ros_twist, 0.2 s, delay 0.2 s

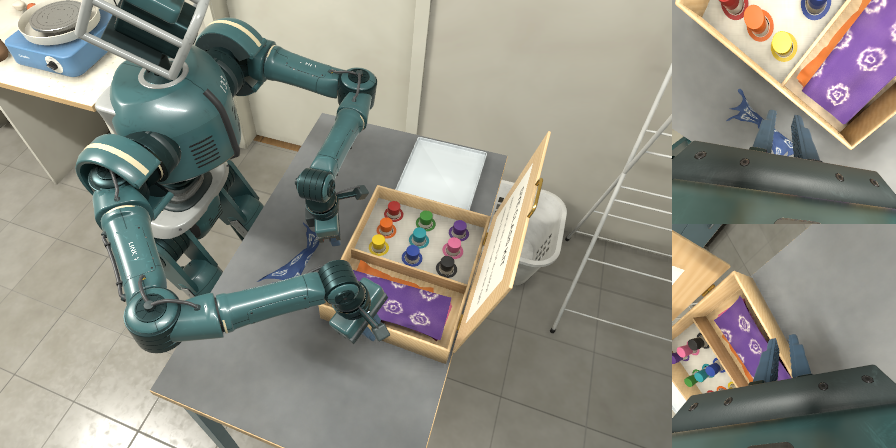R 572 -225 144, 26 14 -95, -27 -94 -21, 16. L 405 -32 137, 8 16 -98, 44 -89 -11, 23. Base. Camera 722 -656 1091, -27 55 -79, 92 39 -5

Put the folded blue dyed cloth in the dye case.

right_twist: {linear: {x: -0.138, y: 0.020, z: -0.002}, angular: {x: -0.01, y: 0.17, z: -0.39}}
right_gripper: {position: 0.019}
left_twist: {linear: {x: -0.050, y: 0.081, z: -0.020}, angular: {x: -0.17, y: 0.05, z: 0.51}}
left_gripper: {position: 0.026}
cmd_vel: {linear: {x: 0.000, y: 0.000}, angular: {z: 0.00}}
